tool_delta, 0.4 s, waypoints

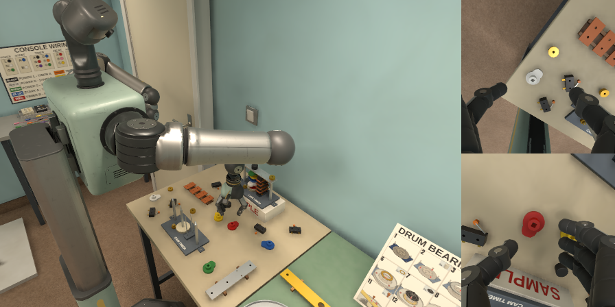R 5 840 902, -5 100 1, -96 -5 27, 48, tips 0 -34 145, 23 32 147, 0 32 146, -23 32 147. L -346 750 1151, 1 100 0, 96 -1 -29, 74, tips 0 47 145, 23 -98 133, 0 -45 146, -23 -101 131. Base. Camera 939, 0 53 85, 100 0 0

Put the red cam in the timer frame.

R498493540500499511499t500500500i500500500m500499500r500500500 L500500500500500500501t500500499i500495495m500500500r500497497 B500500500
